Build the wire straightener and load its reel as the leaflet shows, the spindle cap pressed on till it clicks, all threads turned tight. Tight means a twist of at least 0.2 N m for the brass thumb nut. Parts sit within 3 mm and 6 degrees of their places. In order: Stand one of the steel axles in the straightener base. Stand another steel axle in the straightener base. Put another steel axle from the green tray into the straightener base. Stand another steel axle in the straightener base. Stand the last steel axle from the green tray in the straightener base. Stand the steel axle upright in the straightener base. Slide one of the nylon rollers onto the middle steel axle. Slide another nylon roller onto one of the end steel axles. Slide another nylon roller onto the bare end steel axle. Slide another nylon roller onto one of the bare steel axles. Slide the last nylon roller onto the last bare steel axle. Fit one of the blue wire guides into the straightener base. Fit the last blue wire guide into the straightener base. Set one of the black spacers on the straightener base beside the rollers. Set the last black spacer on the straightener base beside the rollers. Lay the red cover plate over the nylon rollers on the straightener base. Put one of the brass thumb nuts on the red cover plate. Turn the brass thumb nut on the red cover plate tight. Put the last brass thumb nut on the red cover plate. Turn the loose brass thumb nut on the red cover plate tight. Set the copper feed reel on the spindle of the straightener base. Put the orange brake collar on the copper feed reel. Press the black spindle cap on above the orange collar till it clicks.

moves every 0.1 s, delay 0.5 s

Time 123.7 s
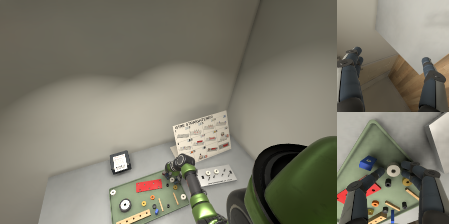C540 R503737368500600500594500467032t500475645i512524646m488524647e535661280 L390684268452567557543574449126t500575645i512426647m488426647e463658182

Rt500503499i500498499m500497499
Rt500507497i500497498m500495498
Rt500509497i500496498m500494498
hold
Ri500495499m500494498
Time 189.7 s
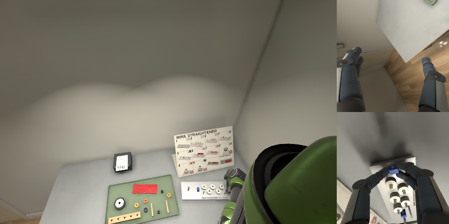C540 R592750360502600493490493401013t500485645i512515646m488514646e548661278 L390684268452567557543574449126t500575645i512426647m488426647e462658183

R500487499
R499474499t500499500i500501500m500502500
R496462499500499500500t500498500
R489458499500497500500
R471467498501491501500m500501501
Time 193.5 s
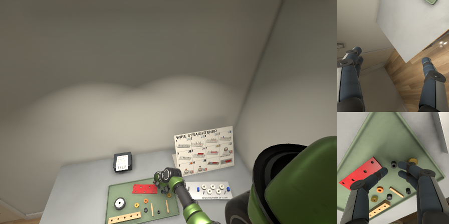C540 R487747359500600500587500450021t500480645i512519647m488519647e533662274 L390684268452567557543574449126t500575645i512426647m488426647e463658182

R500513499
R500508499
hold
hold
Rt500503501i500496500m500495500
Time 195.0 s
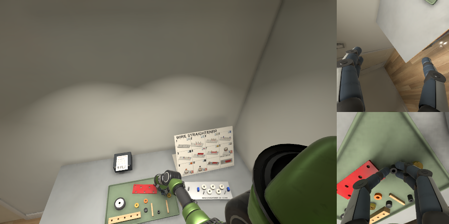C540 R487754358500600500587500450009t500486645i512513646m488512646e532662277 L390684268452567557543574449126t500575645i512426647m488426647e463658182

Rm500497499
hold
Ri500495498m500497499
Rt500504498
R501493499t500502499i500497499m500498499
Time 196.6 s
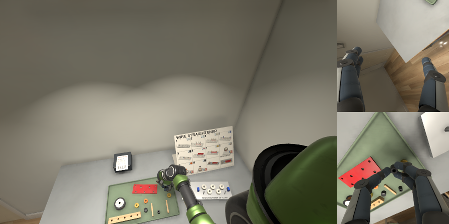C540 R494740358500600501591500458005t500487645i512512646m488508646e535663271 L390684268452567557543574449126t500575645i512426647m488426647e463658183

R568500496500478499500i500498499m500501500
R568500496499478499500t500501500
R568499496499477499500i500499499
R568500496499477499500
R568500496499477499500
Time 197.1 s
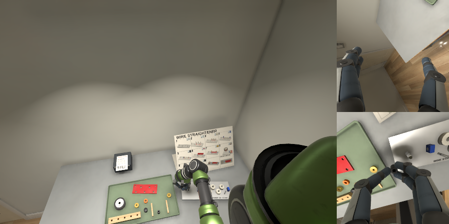C540 R523737357499600501600501490006t500487645i512512647m488508646e538663271 L390684268452567557543574449126t500575645i512426647m488426647e463658183

R568500496499477499500t500500499
R567500497500478499500
R565501499501479498500
R559503498501482498500t500502500i500497500m500499500
R548504496499484499500t500505499i500495499m500497499
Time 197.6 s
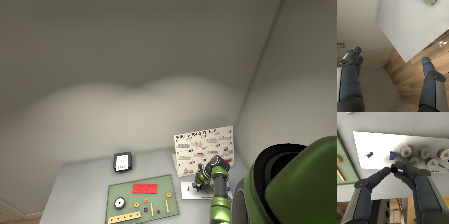C540 R551737355499600501597500523006t500487645i512513647m488509646e544661280 L390684268452567557543574449126t500575645i512426647m488426647e463658183

R533504494498488500500t500506498i500494498m500496499
R518503496t500505498i500495498m500497499
Rt500503499i500496498m500499499
Rt500501500i500497499m500499500
Ri500498499m500500501
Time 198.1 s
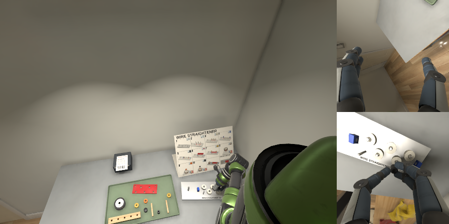C540 R577738354500600502587499550006t500487645i512512647m488508646e554657290 L390684268452567557543574449126t500575645i512426647m488426647e462658182

Rt500501500
R500499499500500499500t500501500i500499500
R499499500502500497500
R498500500504500494500t500501500m500501500
R499503498
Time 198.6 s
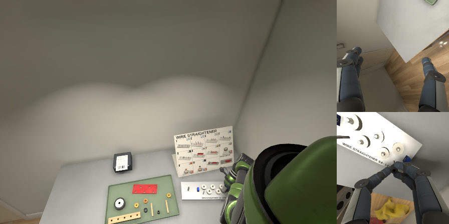C540 R584740353500600500582500557005t500488645i512512647m488508646e557656293 L390684268452567557543574449126t500575645i512426647m488426647e462658182

R500506496
R501510497t500500499
R500515498
R500518499501500500500
R500520499
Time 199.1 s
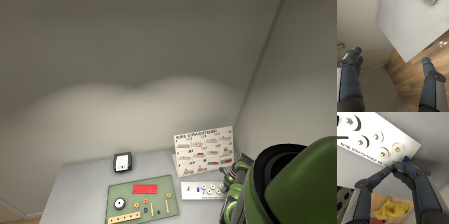C540 R584740354503600502582497557006t500487646i512513647m488508647e555656292 L390684268452567557543574449126t500575645i512426647m488426647e462658182

R500518499
R500515499
R499509499
hold
hold
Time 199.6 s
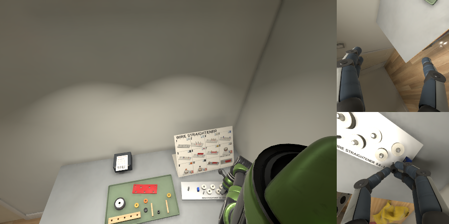C540 R584745353505600504582494557007t500487645i512512647m488508647e555656292 L390684268452567557543574449126t500575645i512426647m488426647e462658182

hold
Ri500499500
hold
Rt500499500i500501500
Rt500497500i500502500m500502500
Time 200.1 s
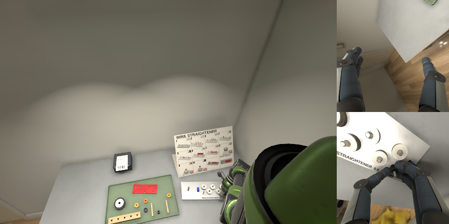C540 R584750353505600504582494557007t500487645i512512647m488508647e556655294 L390684268452567557543574449126t500575645i512426647m488426647e462658182

Rt500496500i500503500m500504500
Rt500498500m500503500
Rt500501500m500502500
Rm500501500
R500497499m500501500
R500487499
R499475499t500497500i500504500m500504500
R493464499501500499500t500496500m500507500
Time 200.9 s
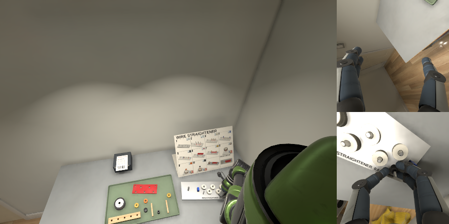C540 R584751353505600504582493557013t500484645i512515647m488511647e556655294 L390684268452567557543574449126t500575645i512426647m488426647e462658182

R483461499502500498500t500496500i500503499m500506500
R465470496503498499500
R448482492502497499500t500498501
R437492487501496501500
R433497484500495501500
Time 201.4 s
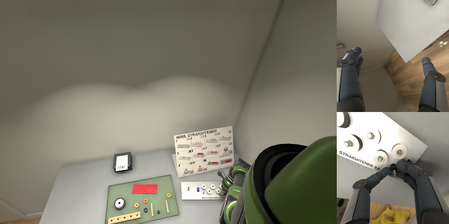C540 R583746353505600504582493557015t500484645i512517647m488514647e554657291 L390684268452567557543574449126t500575645i512426647m488426647e462658182

R433498481499495502500
R433499479498494503500
R434498477496494503500
R435498477496494503500
R434498478496494502500
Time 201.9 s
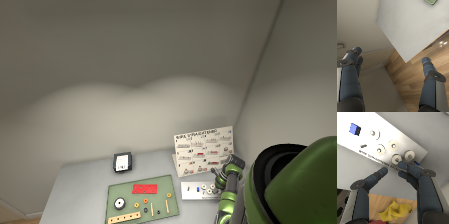C540 R566736351507600507580491559022t500480646i512519646m488519647e544661278 L390684268452567557543574449126t500575645i512426647m488426647e462658183

R433499480498494502500
R433500481499494502500
R432500482499495502500
R433500482499495502500
R432500483499495502500
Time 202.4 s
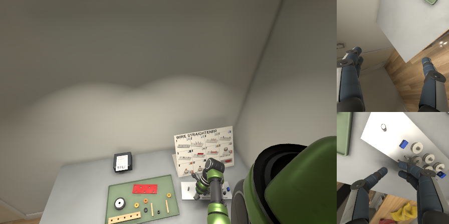C540 R539736343504600503575495566022t500480646i512519646m488519647e539663268 L390684268452567557543574449126t500575645i512426647m488426647e463658183

R432500483499495502500
R433501484499495503500
R440509485499495502500
R449519487499496502500
R466528491
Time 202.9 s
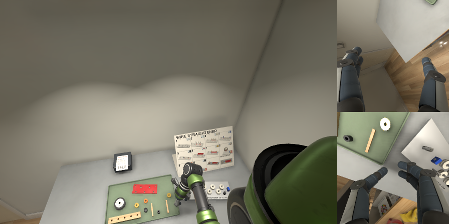C540 R513736336503600502570497571022t500480646i512519646m488519647e538663265 L390684268452567557543574449126t500575645i512426647m488426647e463658183

R482531495
R493523498
hold
hold
R501500500
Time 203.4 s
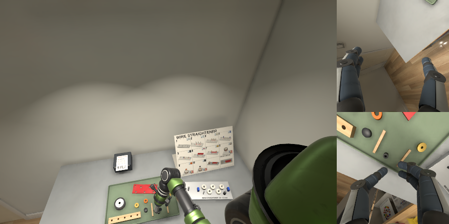C540 R486740330501600500564499577022t500480646i512519646m488519647e534663269 L390684268452567557544574449126t500575645i512426647m488426647e463658183

hold
hold
hold
hold
hold
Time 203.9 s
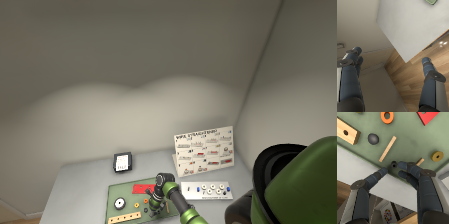C540 R482747329500600500564500577022t500480646i512519646m488519647e533662271 L390684268452567557543574449126t500575645i512426647m488426647e463658182

R501500500
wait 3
R500502499
R501506499
R501511498
R501515499
R501516499
R500513499
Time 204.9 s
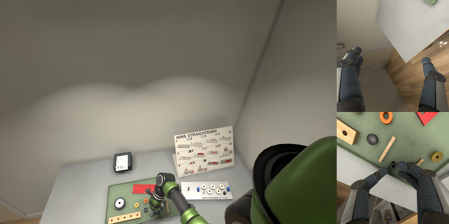C540 R483747329500600500564500577022t500480646i512519646m488519647e533662271 L390684268452567557543574449126t500575645i512426647m488426647e463658183

R500508499
R500503499
hold
Rt500505500i500496500m500496500
Rt500506500m500495500
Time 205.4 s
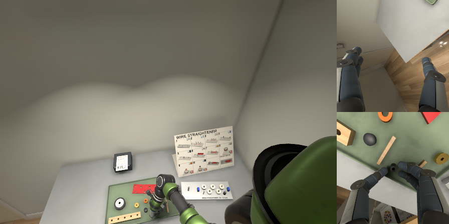C540 R483752329500600500564500577022t500480646i512519646m488519647e532662273 L390684268452567557543574449126t500575645i512426647m488426647e463658183

Rt500506500i500495500m500495500
Rt500504500i500495500m500495500
Rt500503499i500499500m500498500
Rt500506498i500497499m500496499
Rt500506497m500496498
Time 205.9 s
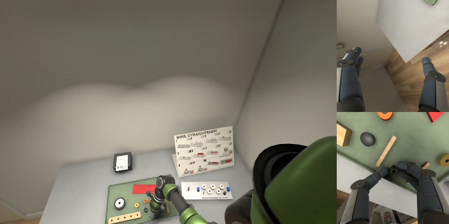C540 R483754329500600500564500577018t500482646i512517646m488517647e531662274 L390684268452567557543574449126t500575645i512426647m488426647e463658183

Rt500502499i500499500m500497499
Rt500502500i500499500m500496499
Rt500503499i500498499m500495498
Rt500504499i500497499m500494498
Rm500495498
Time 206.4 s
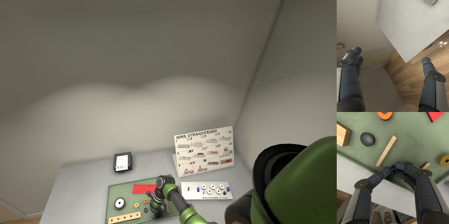C540 R483754329500600500564500577008t500488645i512513646m488513647e531662274 L390684268452567557544574449126t500575645i512426647m488426647e463658183

hold
R501493499500499500500i500499500
R502481500t500503499
R507469501500495500500m500496499
R515460504500490500500t500502499m500497499
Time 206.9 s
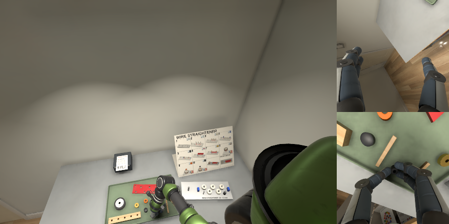C540 R483754329500600500564500577007t500488645i512512646m488513647e531662274 L390684268452567557544574449126t500575645i512426647m488426647e463658183

R527461508500482500500
R539469514500474500500
R546482522503469500500t500503499m500496498
R547494533508468500500
R545502540511468500500
